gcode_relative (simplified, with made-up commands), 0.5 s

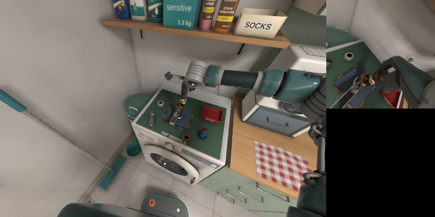R 603 -9 198, 0 0 -100, 100 8 0, 16, tips 15 32 124, 24 63 125, 6 63 125, -10 42 56, -22 41 51. Base. Head 12 48. Camera 132 14 602, 65 13 -75, 20 -98 0

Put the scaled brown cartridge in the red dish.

G91 G1 X24.8 Y-94.3 Z-38.8 A0.0 B0.0 C0.0 S1.8
